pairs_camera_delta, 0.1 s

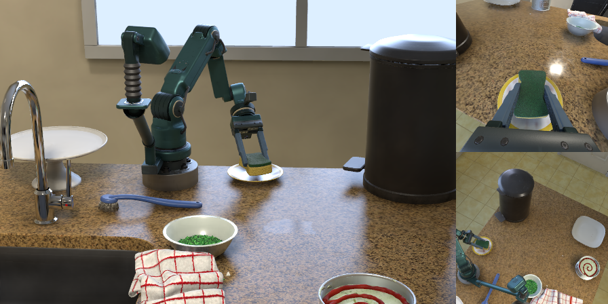R 73 23 2022, 20 82 -53, -97 9 -23, 48. Camera 720, -1 -95 -32

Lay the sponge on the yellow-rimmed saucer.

position x=+1 y=+17 z=+7 rotation rx=+0.1 ry=-0.1 rz=+0.0 grip=-1
